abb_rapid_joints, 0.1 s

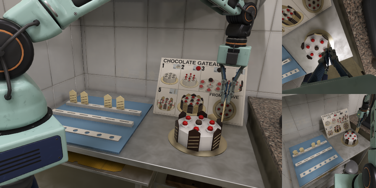R joints 8 55 -6 58 6 68 -36, 668 -123 995, 0 1 -100, 38 -93 -1, 3. Torso joints 423. Base. Camera -16 -477 1251, 60 73 -33, 78 -63 2
MoveAbsJ [8.1,54.9,-6.5,57.7,6.5,67.9,-36.4], vmax, fine, tool0;
g_MoveTo 2.6;
Set_torso [422.9];
Set_base [0.0,0.0,0.0];

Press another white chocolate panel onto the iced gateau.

MoveAbsJ [9.5,56.6,-6.0,55.2,5.5,68.3,-40.5], vmax, fine, tool0;
g_MoveTo 0.0;
Set_base [-0.1,-0.1,0.0];
